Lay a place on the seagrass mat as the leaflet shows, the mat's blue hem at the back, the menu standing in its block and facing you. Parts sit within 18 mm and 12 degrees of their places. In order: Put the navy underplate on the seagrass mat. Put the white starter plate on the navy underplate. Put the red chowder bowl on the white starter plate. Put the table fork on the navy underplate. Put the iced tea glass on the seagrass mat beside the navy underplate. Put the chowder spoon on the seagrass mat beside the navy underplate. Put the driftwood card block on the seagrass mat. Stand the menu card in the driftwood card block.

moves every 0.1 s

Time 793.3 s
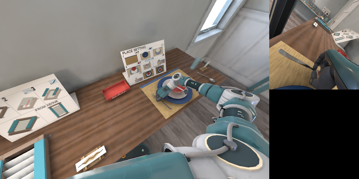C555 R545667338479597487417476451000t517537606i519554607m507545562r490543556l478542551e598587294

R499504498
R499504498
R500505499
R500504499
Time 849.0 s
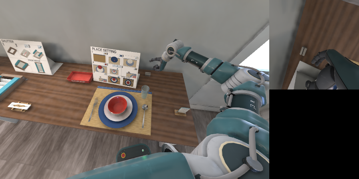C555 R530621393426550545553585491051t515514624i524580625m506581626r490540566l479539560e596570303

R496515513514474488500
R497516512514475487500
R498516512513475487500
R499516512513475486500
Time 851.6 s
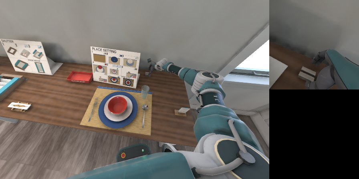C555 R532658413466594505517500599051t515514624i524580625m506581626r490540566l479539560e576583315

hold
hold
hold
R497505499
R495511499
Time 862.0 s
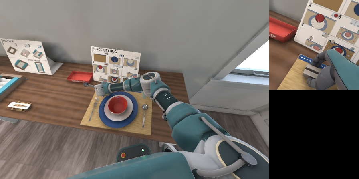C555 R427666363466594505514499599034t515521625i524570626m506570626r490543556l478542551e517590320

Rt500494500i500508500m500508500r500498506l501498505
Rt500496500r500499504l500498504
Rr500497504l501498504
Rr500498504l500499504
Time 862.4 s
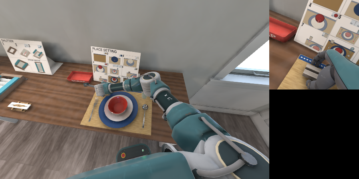C555 R427665363466594505514499599046t515516625i524577626m506577626r490540561l478539556e517590320

hold
R502495499
R505485498r500500502l501500502
R510475498
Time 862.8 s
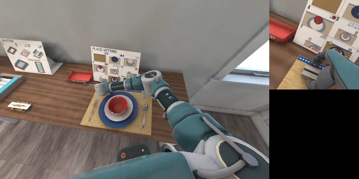C555 R428663362466594506514499599046t515516625i524577626m506577626r490540564l478539559e518589321

R516471498500499498500
R525472499500496495500t500506500i500494500m500494500r500501501
R536475500501493491500t500511500
R545478501502491487500i500494500m500494500
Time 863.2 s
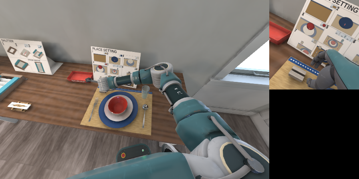C555 R440651363474596505508497600034t515523625i524572626m506572626r490540566l479539560e529581326

R549480502503490486500t500505500i500493500m500493500
R550480502502489485500i500497499m500497499
R550480502502490485500t501506499i500495499m500495499r500500499l500500499
R549478502502490485500t500502500i500499500m500499500r499500500l500501500
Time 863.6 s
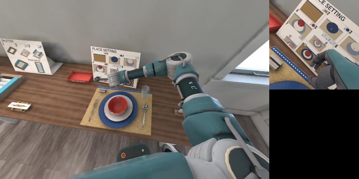C555 R461643364493600506493493600023t515528624i524566625m506567625r490540566l479539559e544569328

R548478502502490485500m500499500l500501500
R549478503502489485500t500498500l500500501
R549478503502489486500l500499500
R548477503502490486500r501500500
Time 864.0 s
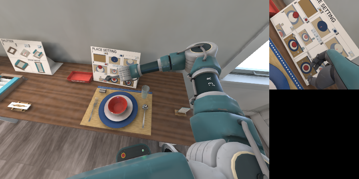C555 R482634366511599510476493597024t515527624i524567626m506566625r489540566l478539560e558558327

R547477503503490486500
R544478504503491486500
R539481503502492488500
R530485502501494491500
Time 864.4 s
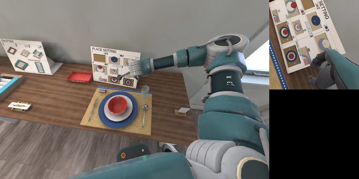C555 R500626368527595515463495593024t515527624i524567626m506566625r490540566l479539560e571550322

R520491501500496494500
R510495500500498496500
R503497499
hold
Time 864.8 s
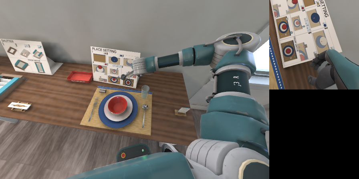C555 R504624368530594516460497592024t515527624i524567626m506566625r490540566l479539560e575547319

hold
hold
B498502497
B492510485
B484522468
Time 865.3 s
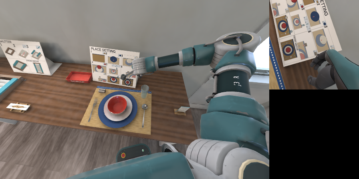C555 R504624368530594516461497592024t515527624i524567626m506566625r490540566l479539560e574547320

B475535450
B469545438
B465551430
R499500500 B465552428
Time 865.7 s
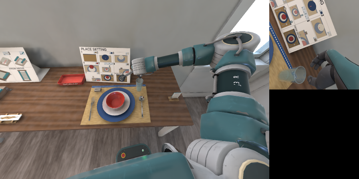C555 R503624368530594516460497592024t515527624i524567626m506566625r490540566l479539560e574547320

B467548432
B472541442
B479531456
B488518473
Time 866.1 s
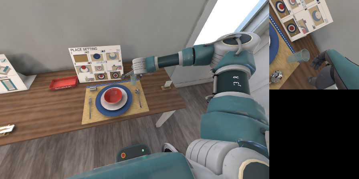C555 R504624369530594516461497592024t515527624i524567626m506566625r490540566l479539560e575548323

hold
hold
hold
R499499498
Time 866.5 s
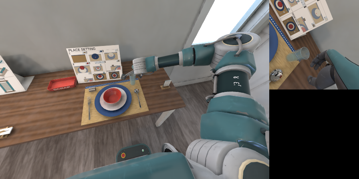C555 R504625369530594516461497592024t515527624i524567626m506566625r490540566l479539560e575547319

hold
hold
hold
hold
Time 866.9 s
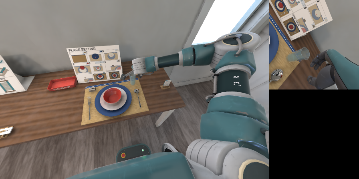C555 R504624368530594516460497592024t515527624i524567626m506566625r490540566l479539560e575547320

R512501500
R525502500500501500500
R541504501500503500500
R549505502500503500500
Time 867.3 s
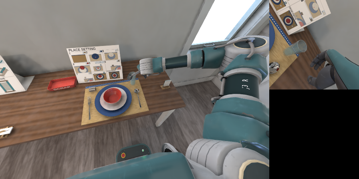C555 R516625369531594515463497593024t515527624i524567626m506566625r490540566l479539560e582548315

R555506503501503500500
R557506503501503500500
R557506503500503500500
R557507503500503500500e532504466
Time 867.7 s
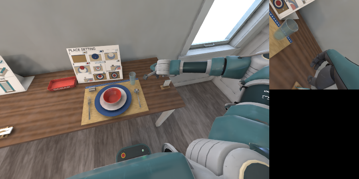C555 R538628371531594514466497594024t515527624i524567626m506566625r490540566l479539560e597551303

R556511504500503500500
R553514504500503500500
R543520503500502499500e516514479
R530523503e510515488
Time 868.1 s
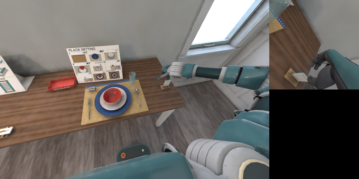C555 R557633373531594513469497595024t515527624i524567626m506566625r490540566l479539560e606554292

R516520502e503510496
R507513501501501500500
R501507499
hold
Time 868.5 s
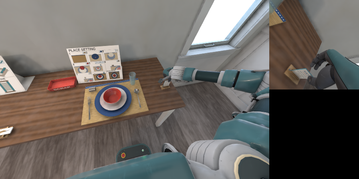C555 R562640373532594513470496595024t515527624i524567626m506566625r490540566l479539560e607557291

hold
hold
R501506501
R504514502
R506519503
